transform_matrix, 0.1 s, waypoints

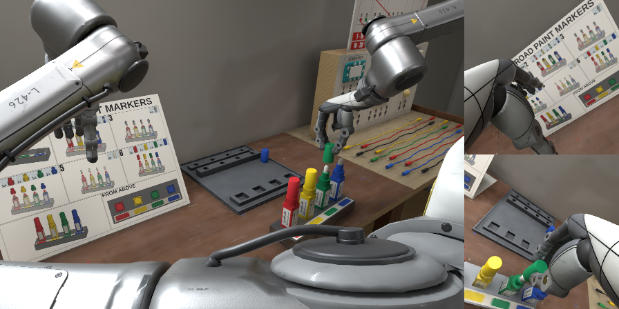R 473 -263 201, 2 0 -100, 100 -8 2, 15, tips 16 34 134, 26 65 136, 6 66 135, -11 47 60. L 635 227 274, 0 0 -100, -100 0 0, 104, tips 9 10 133, 25 -112 135, 7 -113 135, -11 -113 131. Base. Camera 41 371 530, 70 -56 -44, -61 -79 3
right matrix: 0.084 0.996 0.017 0.473 0.996 -0.084 0.002 -0.263 0.004 0.017 -1.000 0.201; gripper: 0.015; thumb: 0.016 0.034 0.134; index: 0.026 0.065 0.136; middle: 0.006 0.066 0.135; ring: -0.011 0.047 0.060
left matrix: 0.000 -1.000 -0.003 0.635 -1.000 0.000 0.000 0.227 0.000 0.003 -1.000 0.274; gripper: 0.104; thumb: 0.009 0.010 0.133; index: 0.025 -0.112 0.135; middle: 0.007 -0.113 0.135; ring: -0.011 -0.113 0.131
base: 0.000 0.000 0.000

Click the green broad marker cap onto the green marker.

right matrix: 0.083 0.996 0.023 0.473 0.997 -0.083 -0.001 -0.264 0.001 0.023 -1.000 0.196; gripper: 0.000; thumb: 0.016 0.057 0.126; index: 0.024 0.052 0.131; middle: 0.006 0.055 0.130
left matrix: 0.000 -1.000 -0.001 0.635 -1.000 0.000 0.000 0.228 0.000 0.001 -1.000 0.274
base: 0.000 0.001 0.000
